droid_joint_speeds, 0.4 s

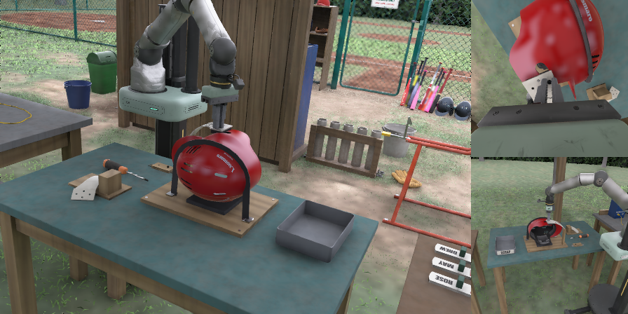R joints -67 48 -14 69 12 64 161, 370 552 251, 0 0 -100, 95 -32 -1, 8. Torso joints 539. Base. Camera 1489 1198 656, -83 -43 -37, -49 87 8

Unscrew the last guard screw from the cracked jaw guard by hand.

[0.26, -0.03, 0.48, -0.01, -0.40, 0.00, -1.69, 0.95, -0.002, 0.000, 0.000, 0.000]
